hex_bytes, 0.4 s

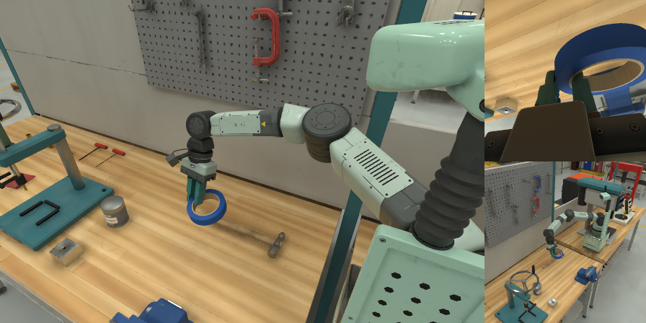R -143 566 623, -17 95 -27, 79 -4 -61, 20. Camera 745, 0 57 82, 100 1 0

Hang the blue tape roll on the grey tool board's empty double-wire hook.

82C9A23DF6ADB4D700FFF
